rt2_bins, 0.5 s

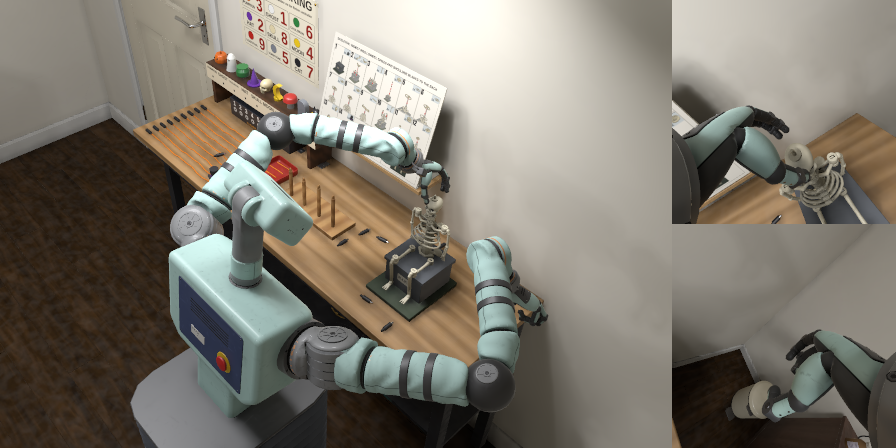R 490 -402 265, 0 1 -100, 42 -91 -1, 28, tips 13 11 91, 13 66 92, 5 37 62. L 632 -25 314, 1 -31 -95, -100 -1 -1, 57, tips 13 -5 104, 20 -74 106, 5 -74 105. Base. Camera -435 -796 1409, 50 54 -68, 74 -68 1

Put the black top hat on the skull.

0 128 128 128 128 128 128 166 128 128 128 128 128 128 128 128 128 122 188 140 130 128 145 110 127 123 128 128 131 128 128 132 128 128 128 128
